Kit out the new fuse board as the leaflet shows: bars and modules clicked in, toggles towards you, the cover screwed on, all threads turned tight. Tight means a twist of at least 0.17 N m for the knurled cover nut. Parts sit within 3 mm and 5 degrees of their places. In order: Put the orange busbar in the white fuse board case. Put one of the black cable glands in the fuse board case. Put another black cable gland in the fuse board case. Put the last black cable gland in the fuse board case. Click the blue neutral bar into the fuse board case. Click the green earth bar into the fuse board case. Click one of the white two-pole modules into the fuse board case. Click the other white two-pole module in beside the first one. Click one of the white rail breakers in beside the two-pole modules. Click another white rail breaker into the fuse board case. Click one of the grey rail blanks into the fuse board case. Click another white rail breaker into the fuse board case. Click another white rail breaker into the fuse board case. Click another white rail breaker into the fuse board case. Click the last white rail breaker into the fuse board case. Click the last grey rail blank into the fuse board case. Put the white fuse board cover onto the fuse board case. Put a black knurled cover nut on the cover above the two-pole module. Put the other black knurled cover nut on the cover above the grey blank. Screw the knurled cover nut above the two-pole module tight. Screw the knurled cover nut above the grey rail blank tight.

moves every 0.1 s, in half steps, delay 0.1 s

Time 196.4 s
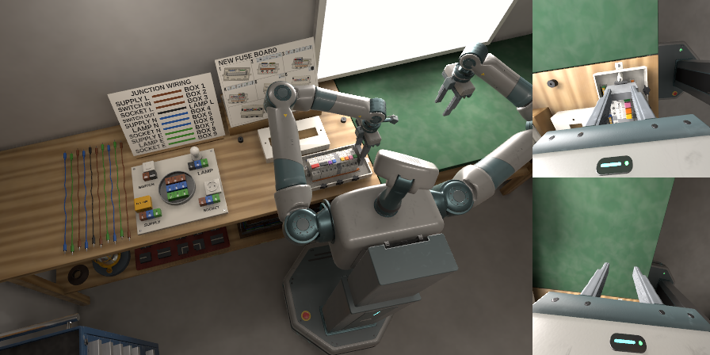C562 R668794481500600500525500403056e728754428 L590826452500600501525501403044e507742451

L497518497
L499524497
L499526497
L499524497
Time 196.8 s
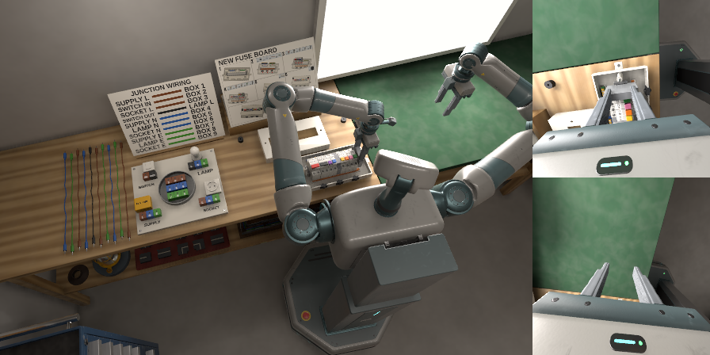C562 R668794481500600500525500403056e728754428 L590829452500600501525501403044e507744452

L499522497
L499520497
L499522497
L499526497
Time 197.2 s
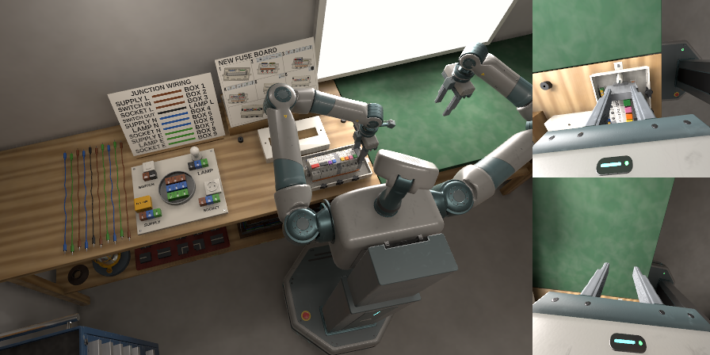C562 R668794481500600500525500403056e728754428 L590832452500600501525501403044e507746452

L499532497
L499538497
L498538499
L498530499
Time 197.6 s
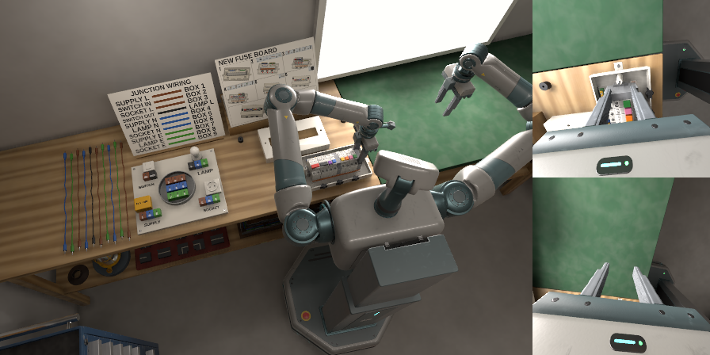C562 R668794480500600500525500403056e728754428 L590833452500600502525502403044e507747452

L499514497
L499498497
L499494497
hold
